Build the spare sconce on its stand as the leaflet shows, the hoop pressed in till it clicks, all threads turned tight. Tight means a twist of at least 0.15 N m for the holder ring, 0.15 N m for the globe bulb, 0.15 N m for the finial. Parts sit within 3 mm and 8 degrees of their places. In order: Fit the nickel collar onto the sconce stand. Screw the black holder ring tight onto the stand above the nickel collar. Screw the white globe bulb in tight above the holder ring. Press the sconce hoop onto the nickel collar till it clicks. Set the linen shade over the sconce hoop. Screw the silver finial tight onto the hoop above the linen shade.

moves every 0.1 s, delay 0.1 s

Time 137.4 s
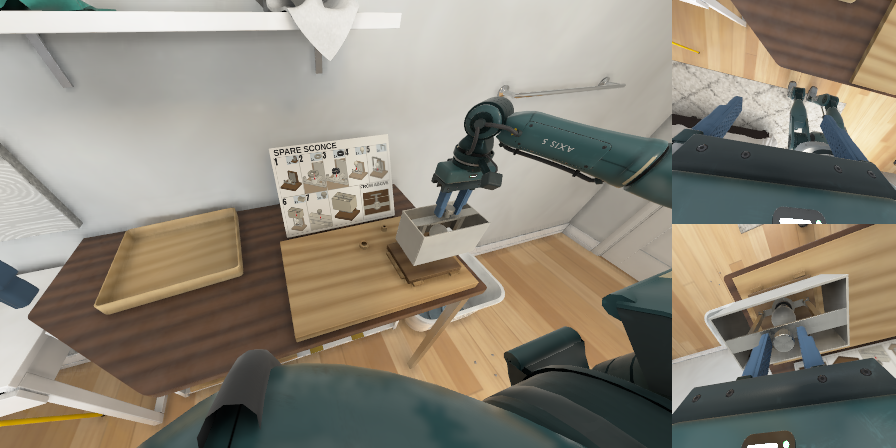C543 R564591356500600500409500458036e613540300 L407553276500600500595500530110e365528220

R500499500500448500500
R500500500500448500500
R500500500500448500500
R500500500500448500500
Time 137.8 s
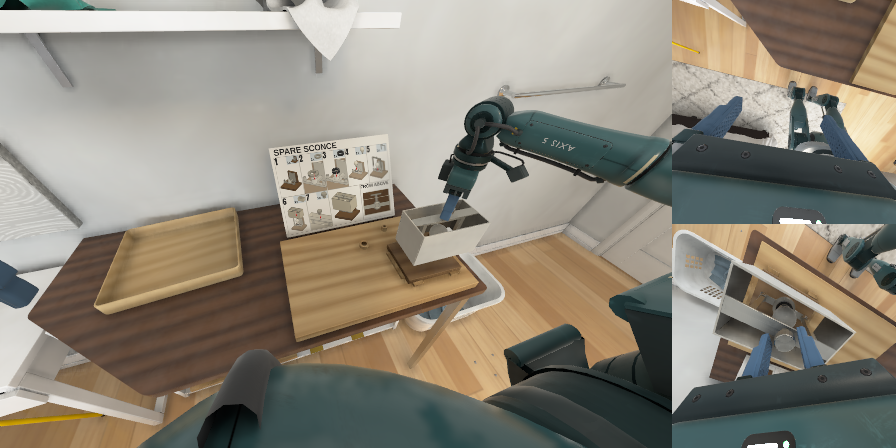C543 R564590356500600500465500406036e613540300 L407553276500600500595500530110e365528220

R500500500500448500500
R500500500500448500500e500498499
R500500500500448500500 Le500503503
R500500500500448500500
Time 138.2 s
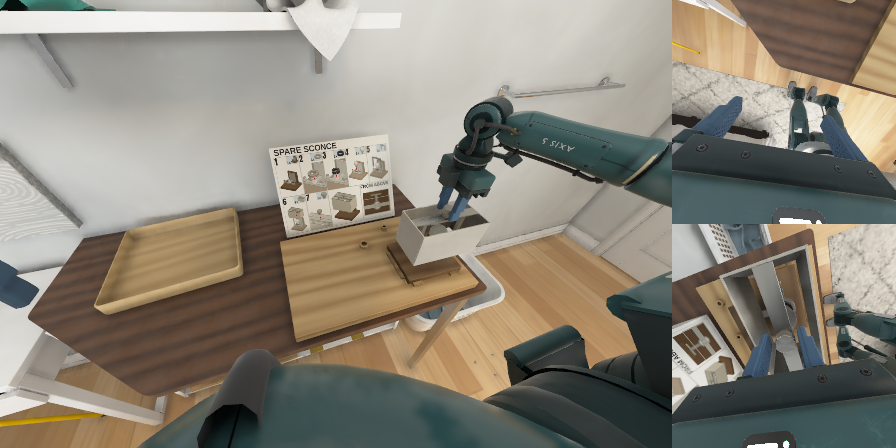C543 R564590356500600500542500409036e613540300 L407553276500600500595500530110e365529220

R500500500500448500500
R500500500500448500500
R500500500500448500500
R500500500500447500500e500498499
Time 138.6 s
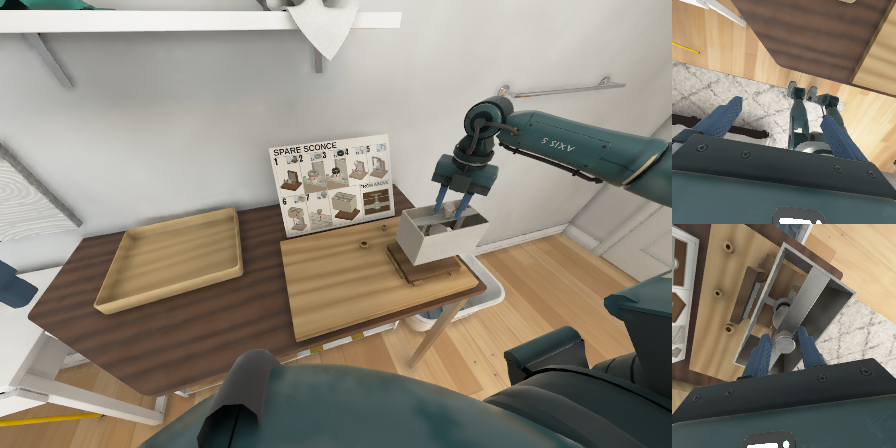C543 R564590356500600500594500465036e613540300 L407553276500600500595500530110e365529221

R500500500500451500500
R500500500500470500500
R500500500500490500500
R500500500
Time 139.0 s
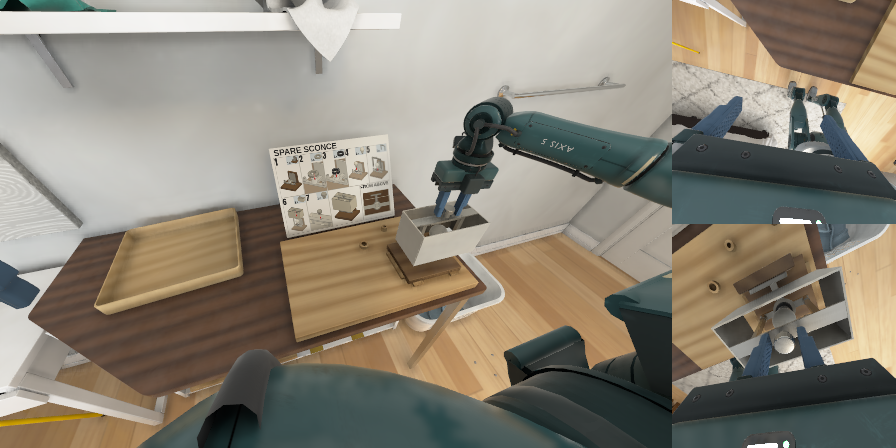C543 R564591356500600500599500511036e613540300 L407553276500600500595500530110e365529221

R500500500500500500500
hold
R500500500500500500478
hold
hold
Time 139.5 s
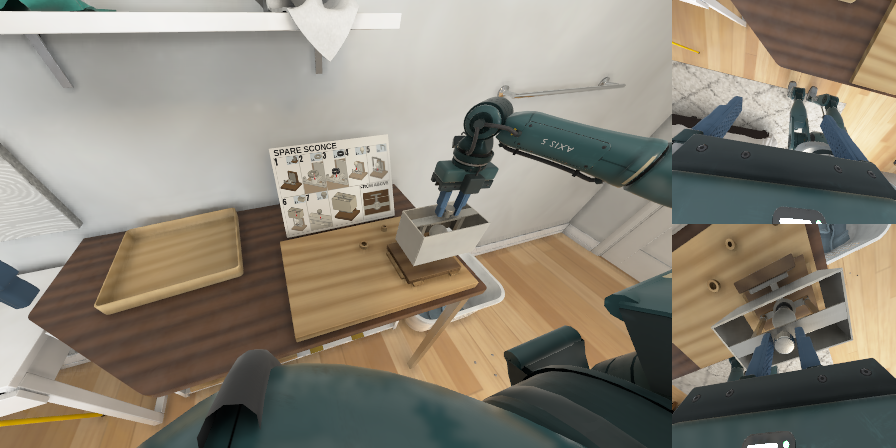C543 R564591356500600500599500512025e613540300 L407553276500600500595500530110e365529221

hold
R500500500500504500500
R500500500500522500500
R500500500500542500500
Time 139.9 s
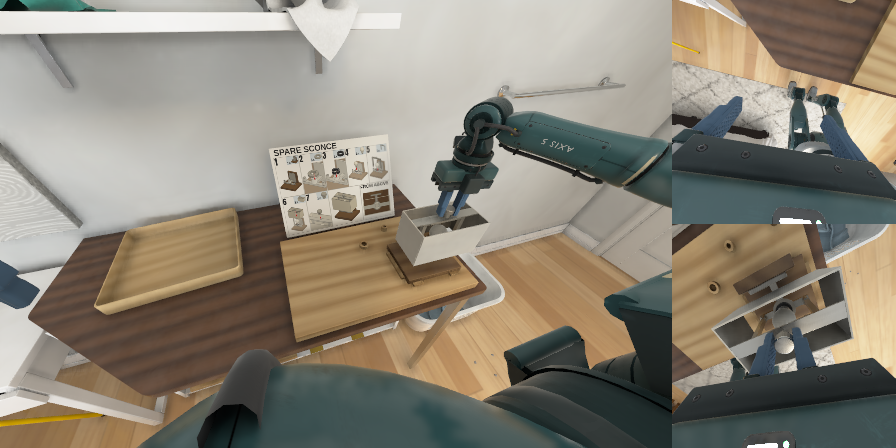C543 R564591356500600500600500498024e613540300 L407553276500600500595500530110e365529221

R500500500500552500500
R499500500500553500500
R499500500500554500500e500497500 Le500501500
R499500500500554500500
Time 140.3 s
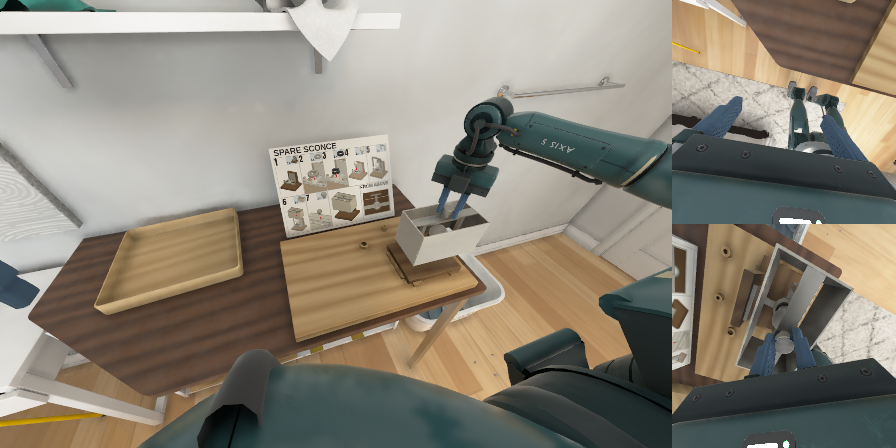C543 R564590356500600500568500427024e613540300 L407553276500600500595500530110e365529221

R499500500500553500500
R499500501500553500500
R498500501500554500500
R498500501500553500500
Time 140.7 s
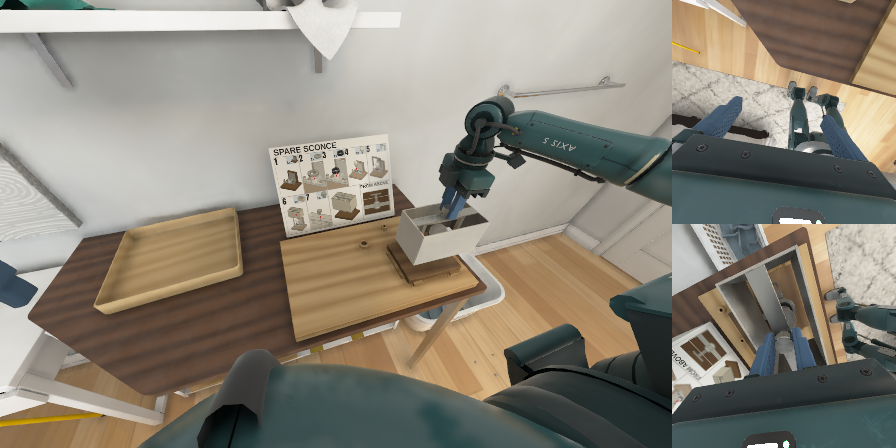C543 R564590356501600500494500400024e613540300 L407553276500600500595500530110e365529221

R498500501500553501500
R498500501500553501500e500497499
R499500501500554500500
R499500502500554500500
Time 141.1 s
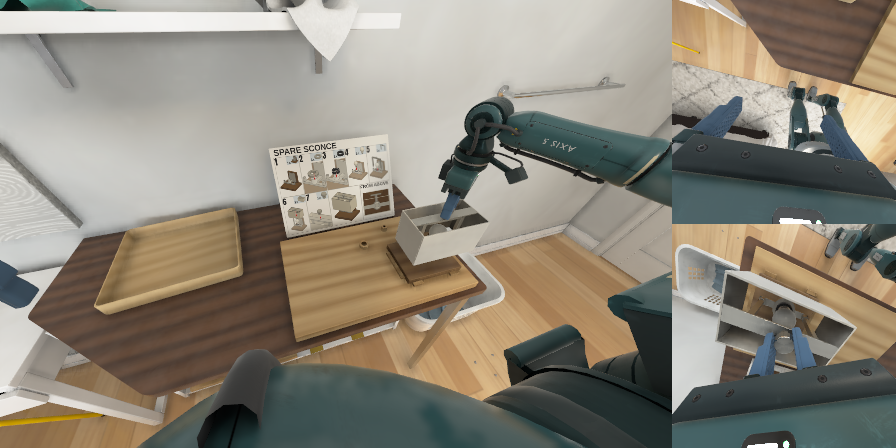C543 R564591356500600500424500435024e613540300 L407553276500600500595500530110e365529221

R499500502500553500500
R499500501501553500500
R500501501501554500500
R500500502500554500500
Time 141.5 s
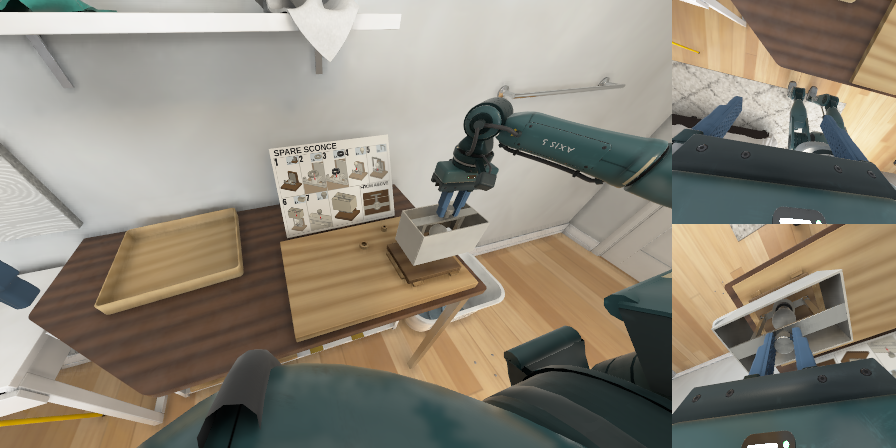C543 R564591356500600500400500510024e613540300 L407553276500600500595500530110e365529221

R500500502500553500500e499498500
R500500502500554500500
R501500502501554500500
R501500502500554500500
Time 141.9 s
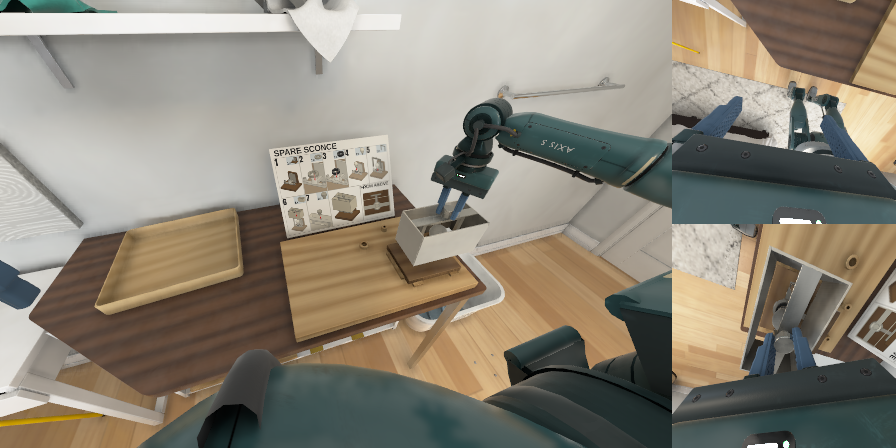C543 R564591356500600500438500578024e613540300 L407554276500600500595500530110e365529221

R501500502500554500500
R501500502500554500500
R501500501500554500500e500497500 Le500501500
R501500501500550500500
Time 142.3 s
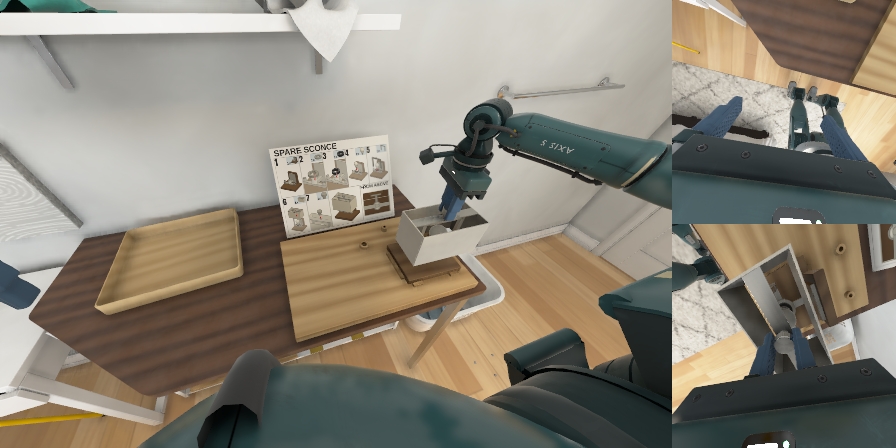C543 R564591356500600500514500599024e613540300 L407553276500600500595500530110e365529221

R501499501500532500500
hold
hold
hold
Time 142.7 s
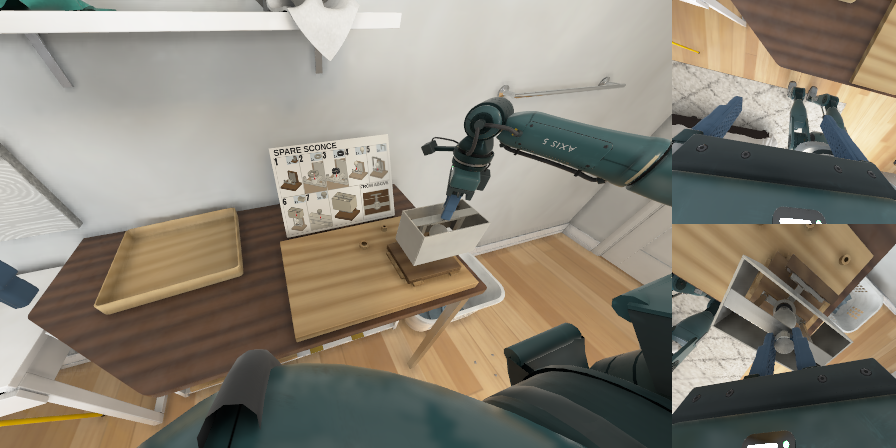C543 R564591356500600500541500591024e613540299 L407553276500600500595500530110e365529220

R501500501500492500512
R501500501500482500500
R501500500500467500500
R500500500500455500500
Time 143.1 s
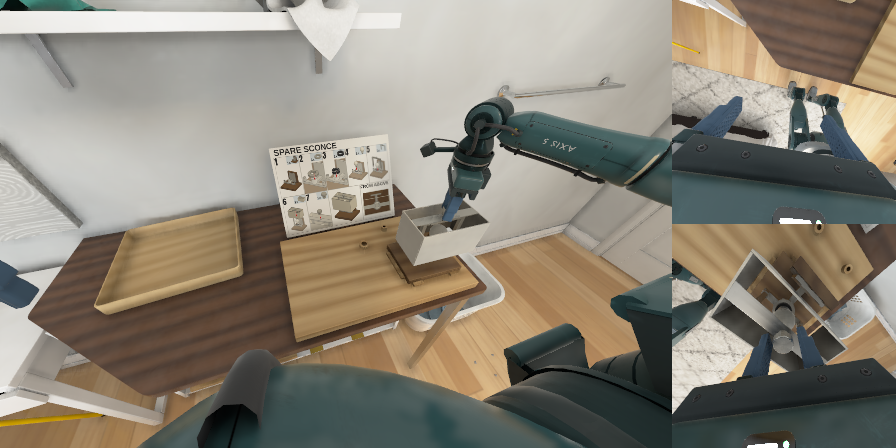C543 R564591356500600500514500599036e613540299 L407553276500600500595500530110e365529220

R500500500500449499500
R500500500500448499500
R500500500500448500500e500498499
R500500500500448500500
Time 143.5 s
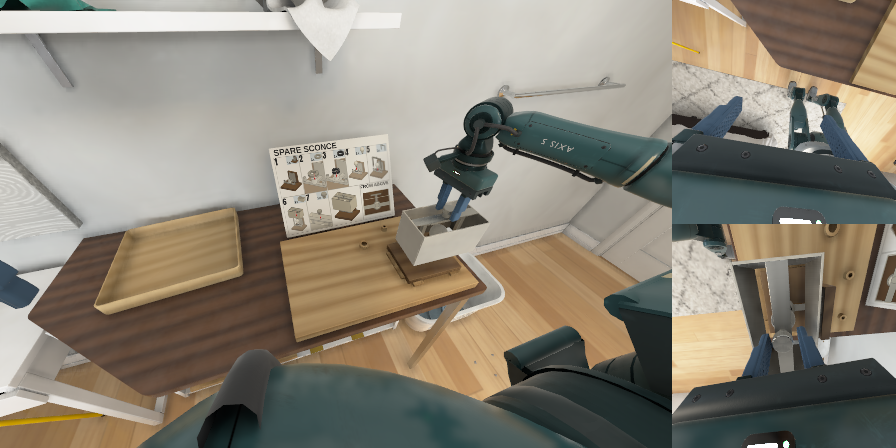C543 R564591356500600500441500581036e613540300 L407553276500600500595500530110e365529220

R500500500500448500500
R500501500500448500500
R500500500500448500500
R500500500500448500500
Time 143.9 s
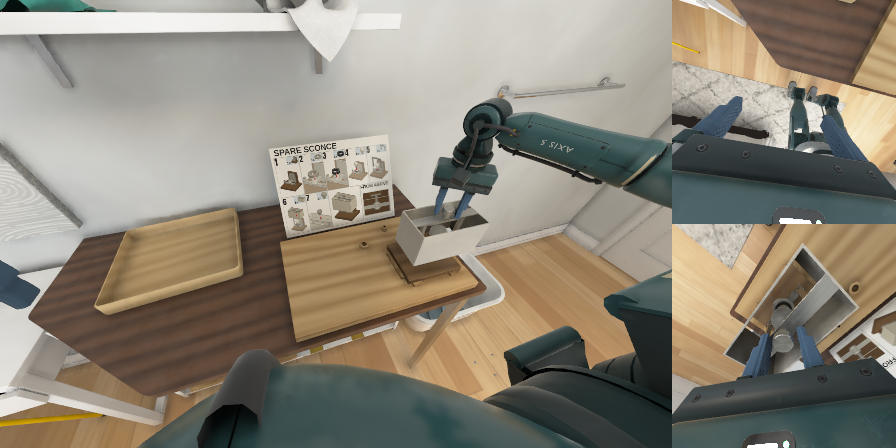C543 R564591356500600500401500515036e613540300 L407553276500600500595500530110e365529220

R500500500500448500500
R500500500500448501500e501497499 Le500501500
R500500500500448501500
R500500500501448500500
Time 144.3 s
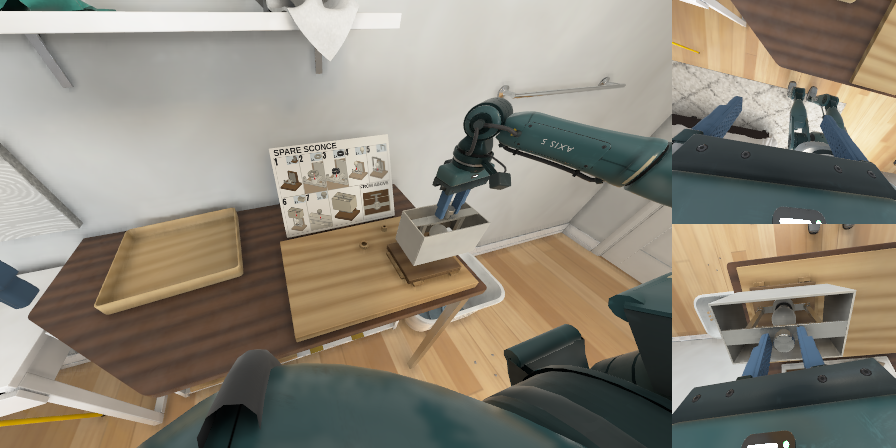C543 R564591356500600500419500442036e613539300 L407553276500600500595500530110e365529220

R500500500501448500500
R500500500500448500500
R500500500500448500500
R500500500500448500500
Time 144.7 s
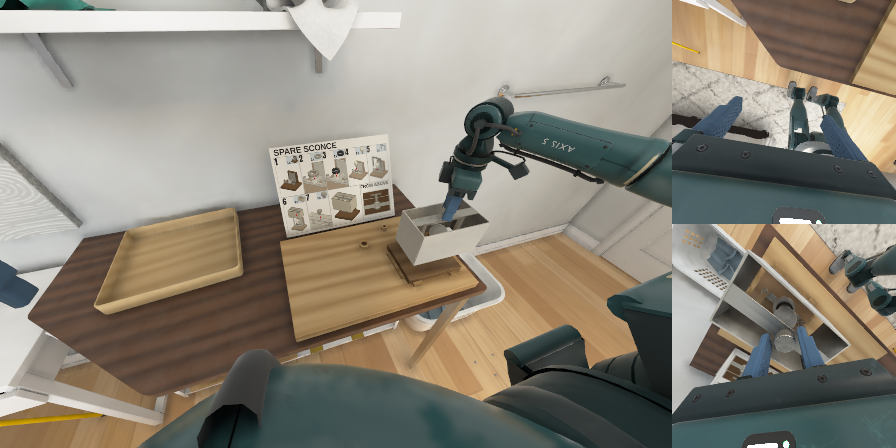C543 R564591356500600500484500401036e613540300 L407553276500600500595500530110e365529220

R500500500500448500500
R500500500500448500500e499497500
R500500500500448500500
R500500500500448500500
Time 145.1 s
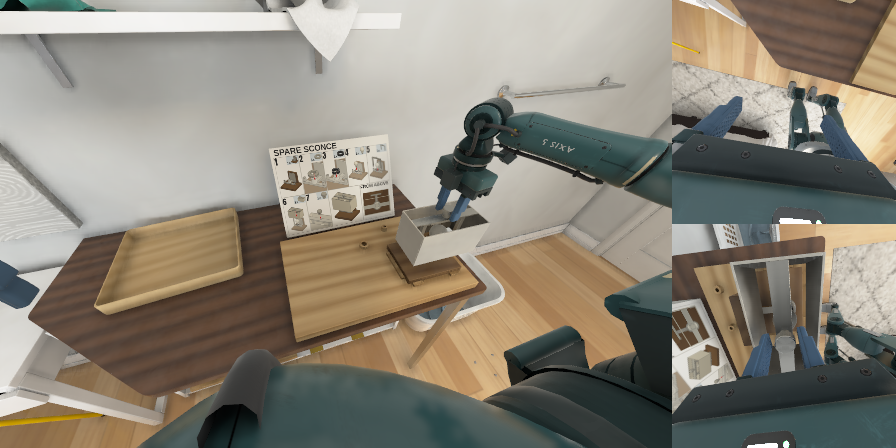C543 R564591356500600500559500419036e613540300 L407554276500600500595500530110e365529220

R500500500500448500500
R500500500500448500500
R500500500500448500500
R500500500501451500500
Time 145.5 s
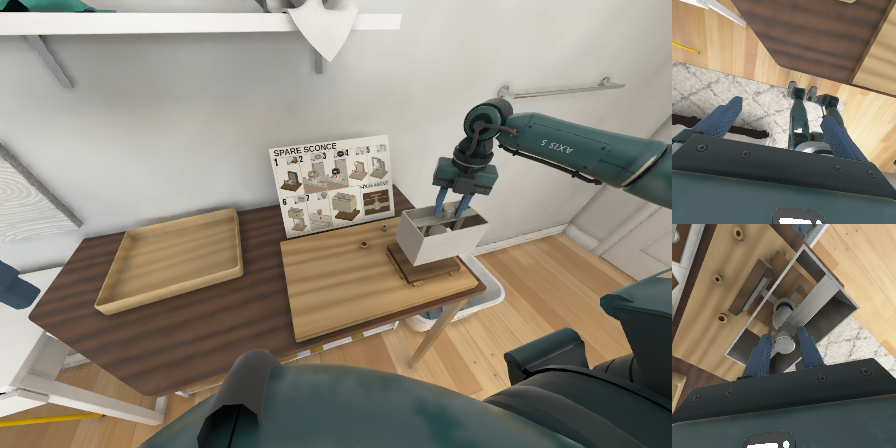C543 R564591356500600500599500484036e613541300 L407554276500600500595500530110e365529220

R500500500501470500500
R500500500500489500500
R500500500
hold
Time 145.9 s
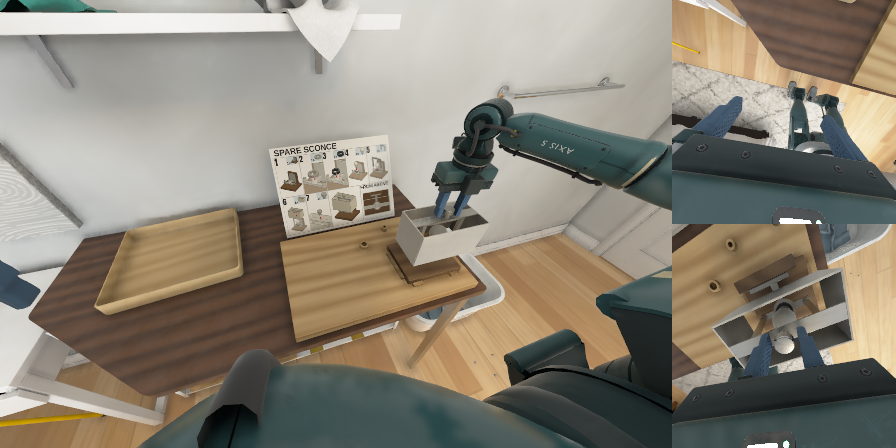C543 R564591356500600500599500512036e613541300 L407554276500600500595500530110e365529220

R500500500500500500478
hold
hold
hold
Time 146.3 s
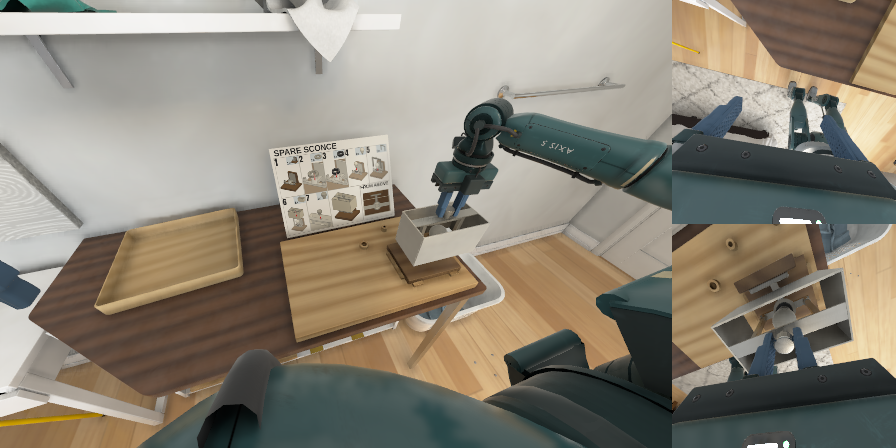C543 R564591356500600500599500512024e613541300 L407554276500600500595500530110e365529220

R500500500500504500500
R500500500500523500500e500496500 Le500501500
R500500500500543500500
R500500500500551500500
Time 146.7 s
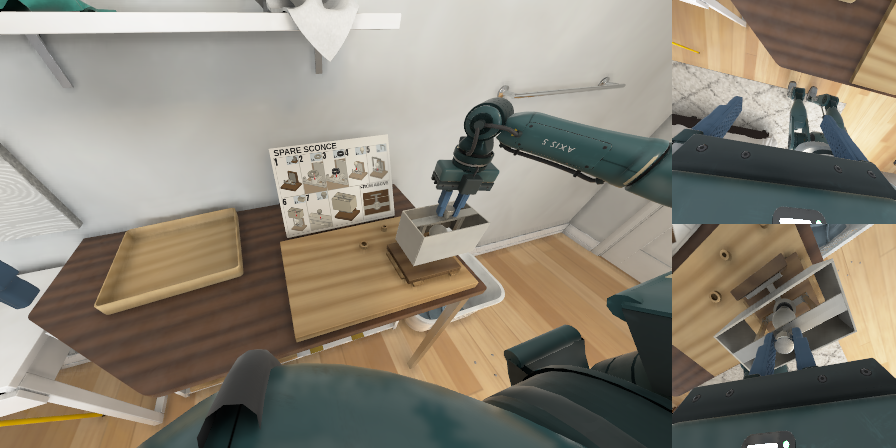C543 R564591356500600500598500479024e613540299 L407553276500600500595500530110e365529220

R499500500500553500500
R499500500499554500500
R499500500499554500500
R499500500500553500500
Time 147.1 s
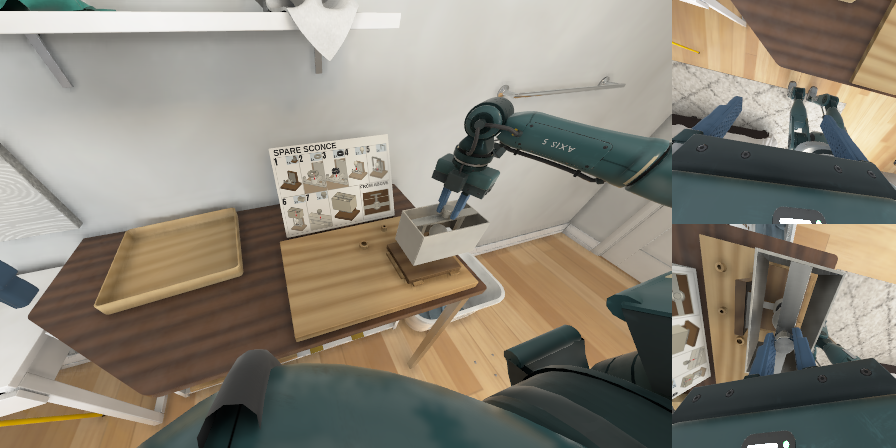C543 R564591356500600500552500415024e613540300 L407553276500600500595500530110e365529221

R499500500500553500500
R498500501500554500500e499497500
R498500501500554500500
R498500501500553500500
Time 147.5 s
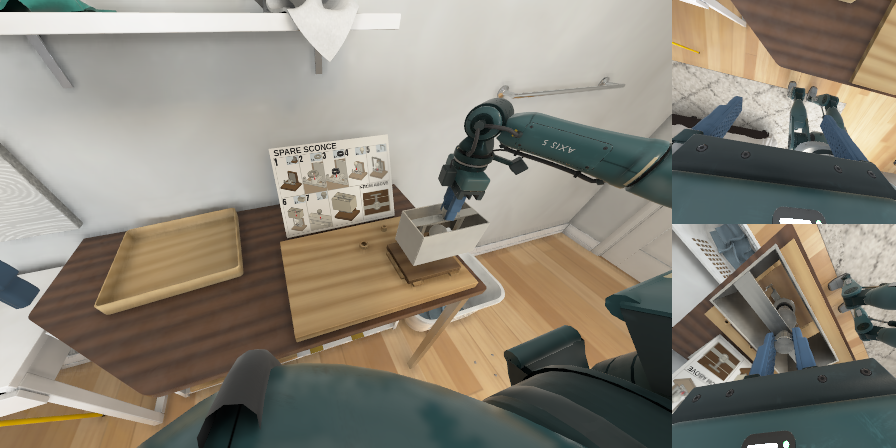C543 R564591356500600500474500403024e613540300 L407553276500600500595500530110e365529220

R499500501500553500500
R499500502500553501500
R499500502500553501500
R499500501500554500500
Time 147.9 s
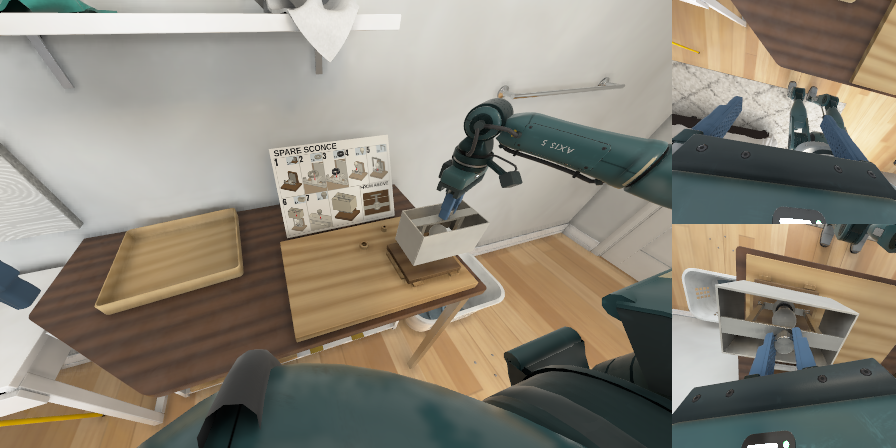C543 R564591356500600500413500451024e613541300 L407554276500600500595500530110e365529220

R499500501500554500500e500497500 Le500501500
R499500502500554501500
R500500502500554500500
R500500502501554500500
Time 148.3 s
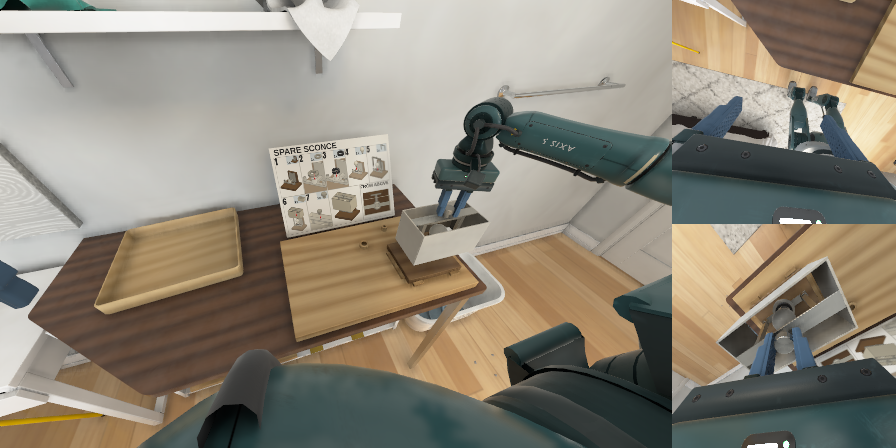C543 R564591356500600499404501530024e613540300 L407553276500600500595500530110e365529221

R500500502501554500500
R500500502500554500500
R501500502500554500500
R501500502500554500500e500498499
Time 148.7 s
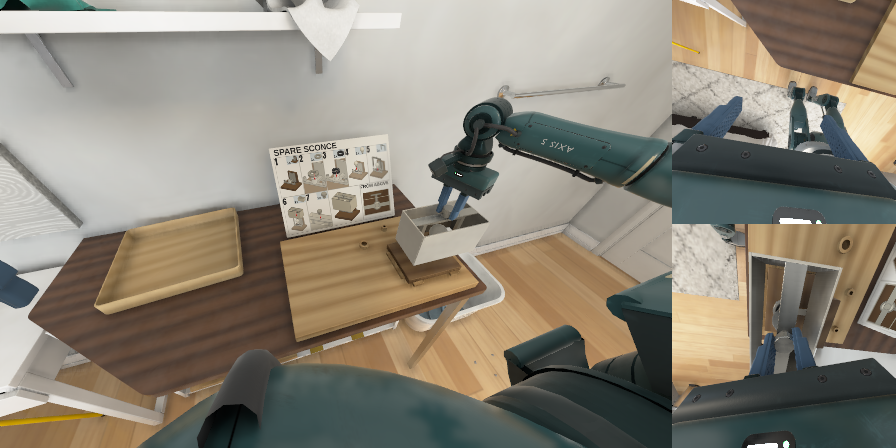C543 R564591356500600500455500589024e613540300 L407553276500600500595500530110e365529221

R501500502500554500500
R501500502500553500500
R501500501500550500500
R501499501500531500500
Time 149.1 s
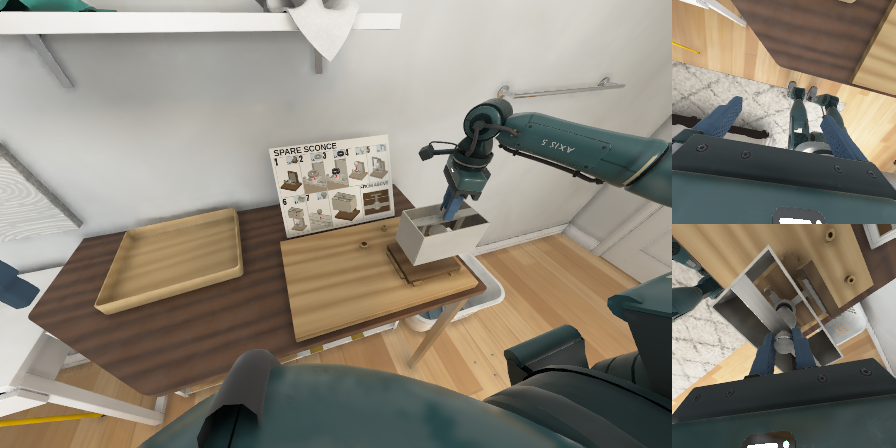C543 R564591356500600500532500595024e613540300 L407553276500600500595500530110e365529220

R501499501500512500500
hold
hold
R501499501500492500512
